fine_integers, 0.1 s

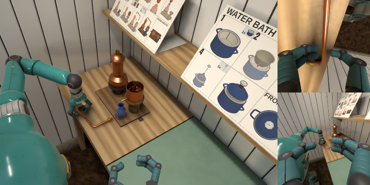R 311 -222 415, 21 98 -6, 97 -22 -10, 35, tips 0 -27 130, 12 25 130, -12 25 130. L 353 335 12, 0 1 -100, -99 -17 0, 26, tips 0 23 130, 12 -20 131, -12 -21 130. Base. Camera 149 -467 966, 42 57 -71, 83 -55 5
31080,-22165,41499,-14574,-10552,-12566,3536,0,-2697,12966,1151,2550,13024,-1152,2549,13024,35288,33500,1226,-24004,20198,46,2600,0,2255,12972,1151,-2045,13072,-1152,-2065,13046,0,0,0

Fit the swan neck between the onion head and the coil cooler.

31089,-22173,41495,-14571,-10549,-12567,3581,0,-2742,12917,1152,2567,13021,-1151,2567,13021,35288,33501,226,-24004,20198,46,2455,0,2155,12972,1151,-1945,13072,-1152,-1965,13046,-11,-5,1
